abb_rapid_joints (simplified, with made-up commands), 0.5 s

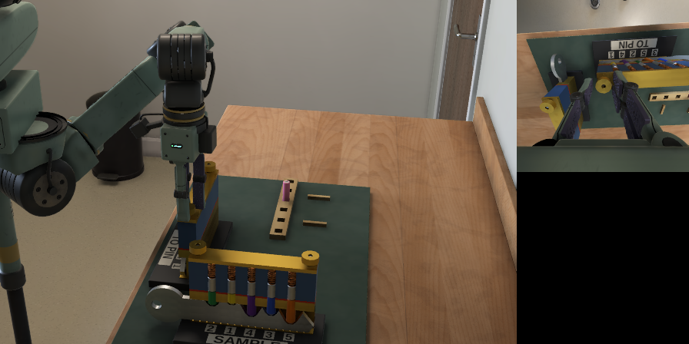R joints -43 117 57 118 50 103 104, 514 -155 165, 0 0 -100, 21 98 0, 33. Torso joints 570. Base. Camera 616 -1220 744, 1 90 -44, 100 0 2
MoveAbsJ [-42.8,117.5,56.8,117.7,49.8,102.5,104.3], v10, fine, tool0;
g_MoveTo 33.1;
Set_torso [569.6];
Set_base [0.0,0.0,0.0];

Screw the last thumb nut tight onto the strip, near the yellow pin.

MoveAbsJ [-43.1,117.6,57.0,117.6,49.5,102.4,39.6], v10, fine, tool0;
Set_base [-0.1,0.1,0.0];
